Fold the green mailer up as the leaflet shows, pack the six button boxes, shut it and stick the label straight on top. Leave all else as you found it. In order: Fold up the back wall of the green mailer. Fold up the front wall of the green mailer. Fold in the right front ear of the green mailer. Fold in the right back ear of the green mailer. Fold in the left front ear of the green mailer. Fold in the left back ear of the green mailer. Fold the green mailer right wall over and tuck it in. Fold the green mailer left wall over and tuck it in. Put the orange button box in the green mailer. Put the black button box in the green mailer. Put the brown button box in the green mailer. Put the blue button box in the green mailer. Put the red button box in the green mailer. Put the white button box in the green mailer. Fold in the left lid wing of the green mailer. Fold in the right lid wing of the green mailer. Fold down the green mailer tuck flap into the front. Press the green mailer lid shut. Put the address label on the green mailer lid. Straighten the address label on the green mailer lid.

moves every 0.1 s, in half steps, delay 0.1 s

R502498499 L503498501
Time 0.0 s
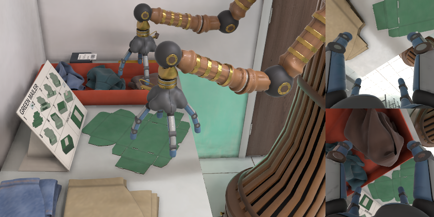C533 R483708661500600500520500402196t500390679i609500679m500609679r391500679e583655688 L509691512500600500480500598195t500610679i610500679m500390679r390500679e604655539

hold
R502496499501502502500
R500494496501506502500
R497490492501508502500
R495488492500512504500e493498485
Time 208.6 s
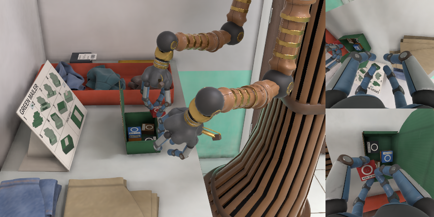C533 R493712585477596486424491564036t500447681i500492668m492503670r458503678e584661665 L510698505460583540551556435037t500529679i528500679m500472679r472500679e608663551

R463558438497498492500
R473540465t500507499r493497501
R486518485t500509500r494496500
R497504499496498500500t500510500r496495500
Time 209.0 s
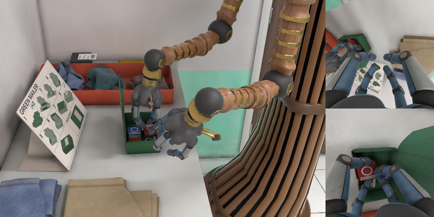C533 R485725569482597486423495563032t500451678i500492668m492503670r452501679e570655656 L509698505460583540551556435037t500529679i528500679m500472679r472500679e608663551

Rt500510500r501494499
R500498504497500499500t500506499r508495498
Rt500502499r515495497
R500500500500498500500
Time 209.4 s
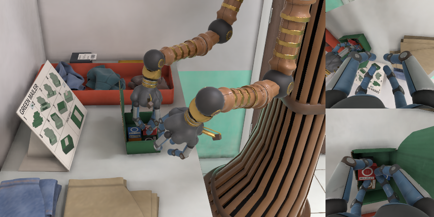C533 R485725569483597484422496563025t500458679i500492668m492503670r445499680e569655656 L510698505460583540551556435037t500529679i528500679m500472679r472500679e608663551

R501514497500490500500
R501526494500482500500
R501528497500486500500
R501524502
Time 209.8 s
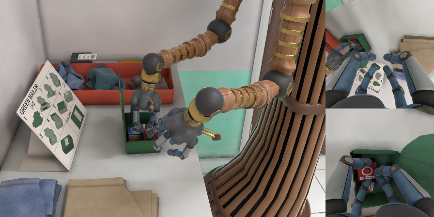C533 R484730568484597483417496556029t500454680i500492668m492503670r449500680e568654655 L510698505460583540551556435037t500529679i528500679m500472679r472500679e608663551

R499516503
R496508500498500501500
hold
hold
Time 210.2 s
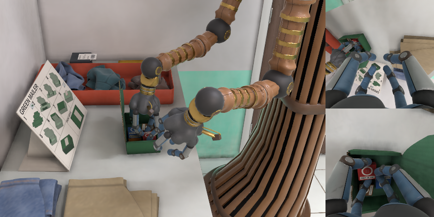C533 R483733568484597483417496555029t500454680i500492668m492503670r449500679e567654654 L510698505460583540551556435037t500529679i528500679m500472679r472500679e608663551

Rt500498498
Rt500497497
Rt500498496
Rt500504496
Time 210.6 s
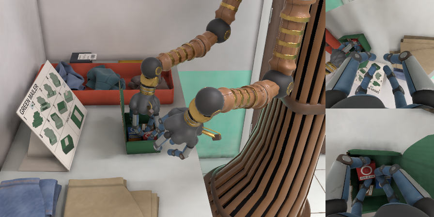C533 R483733568484597482417496555035t500449678i500492668m492503670r452499679e567654655 L510698505460583540551556435037t500529679i528500679m500472679r472500679e608663551

Rt500510497
R502496503t500515498
hold
hold
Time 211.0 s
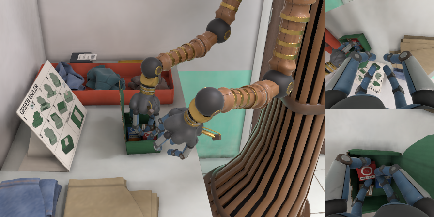C533 R483733568484597482417496555032t500451677i500492668m492503670r452500679e567654655 L510698505460583540551556435037t500529679i528500679m500472679r472500679e608663551

Rt500508498r510493497
Rt500506498r512493497
Rt500483500r489500500
Rt500484499
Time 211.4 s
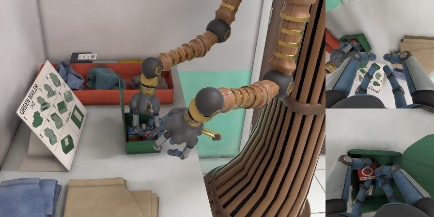C533 R483733568484597482417496555029t500455677i500492668m492503670r450501679e567654655 L510698505460583540551556435037t500529679i528500679m500472679r472500679e608663551

Rt500484499
Rt500492500r493500500
Rt500499501r499499499
Rt500502502
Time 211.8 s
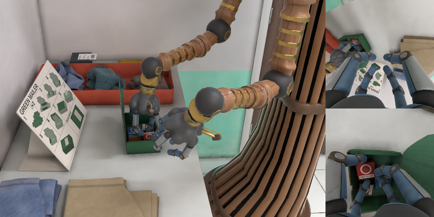C533 R483733568484597482417496555047t500437677i500492668m492503670r439501679e567654655 L510698505460583540551556435037t500529679i528500679m500472679r472500679e608663551

Rt500503502r502499500
Rt500502501
hold
hold
R505470504
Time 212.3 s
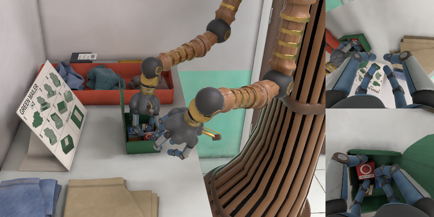C533 R483733568484597482417496555044t500440679i500492668m492503670r440500679e567654655 L510698505460583540551556435037t500529679i528500679m500472679r472500679e608663551

R513440509
R529424531500502504500
R548420560501502509500
R544430588502502511500
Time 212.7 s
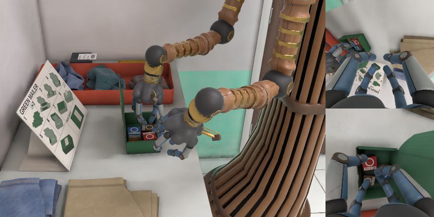C533 R488720572482597482417494556044t500440679i500492668m492503670r440500679e572656658 L509698505460583540551556435037t500529679i528500679m500472679r472500679e608663551

R529444605504504509500
R508464616504504509500
R493480623503504508500
R487488627504504507500
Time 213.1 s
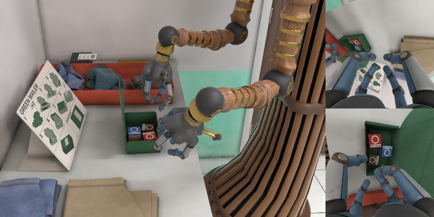C533 R492709596474595484419487557044t500440679i500492668m492503670r440500679e590662669 L510698505460583540551556435037t500529679i528500679m500472679r472500679e608663551

R484490627505504508500
R484492627504504509500
R484492627504504509500
R484492627503504508500
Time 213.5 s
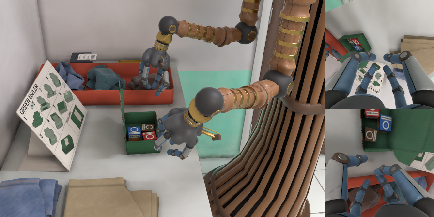C533 R488707620468594486421482559044t500440679i500492668m492503670r440500679e602663676 L509698505460583540551556435037t500529679i528500679m500472679r472500679e608663551

R484492627504504507500
R481492626504504507500
R480494624503504505500
R480496624504504500500
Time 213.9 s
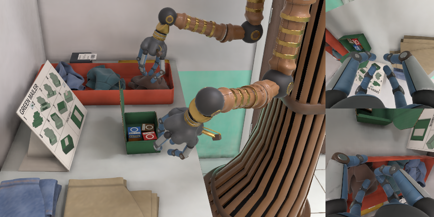C533 R483705652462592489424476560044t500440679i500492668m492503670r440500679e609663679 L510698505460583540551556435037t500529679i528500679m500472679r472500679e608663551

R476498625505504497500
R472498623505504497500
R472498623504504495500
R473498622505504492500
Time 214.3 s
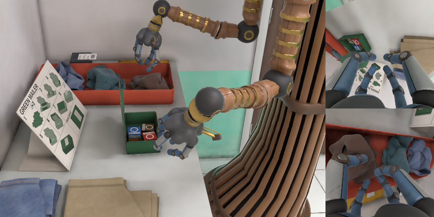C533 R478705676464593492425476561044t500440679i500492668m492503670r440500679e605663679 L510698505460583540551556435037t500529679i528500679m500472679r472500679e608663551

R472496623506504494500
R472498623506504494500
R471498621506504494500
R471498621506502494500
